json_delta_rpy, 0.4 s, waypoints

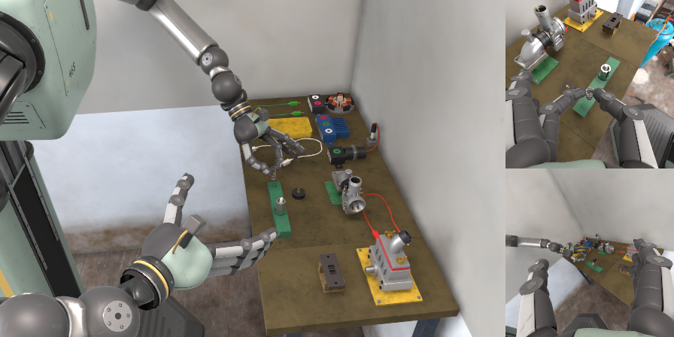R 384 -281 1081, 54 83 -14, 76 -55 -35, 126, tips 0 -75 145, 23 74 147, 0 74 147, -23 74 147. L 482 155 807, 47 -60 -64, -81 -59 -5, 9, tips 0 14 145, 23 -87 140, 0 -12 146, -23 -87 140. Camera 419 -775 1575, 1 77 -64, 100 -2 -1

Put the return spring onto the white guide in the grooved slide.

{"right": {"position": {"x": 0.0, "y": -0.1, "z": 0.0}}, "left": {"position": {"x": -0.6, "y": -0.2, "z": 14.9}, "rotation": {"roll": -0.1, "pitch": 0.0, "yaw": -0.1}, "grip": 0.00, "thumb": {"thumb_x": 0.0, "thumb_y": -3.1, "thumb_z": -1.3}, "index": {"index_x": 0.0, "index_y": 0.4, "index_z": 0.2}, "middle": {"middle_x": 0.0, "middle_y": 5.4, "middle_z": -2.1}, "ring": {"ring_x": 0.0, "ring_y": 0.4, "ring_z": 0.2}}}
